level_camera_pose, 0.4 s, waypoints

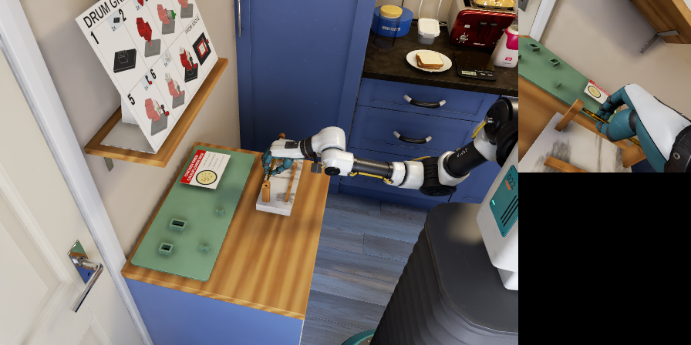R 35 871 902, -38 92 10, -89 -39 22, 5, tips 15 34 124, 23 54 125, 7 55 125, -10 43 56, -22 42 51. Base. Camera 979, 0 70 72, 100 0 0
R509718476462592510411461522005t500500500i500500500m500500500r500500500l500500500 B500500500

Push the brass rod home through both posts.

R508718473462592510411461522000t501513496i499494498m499495497l501500500
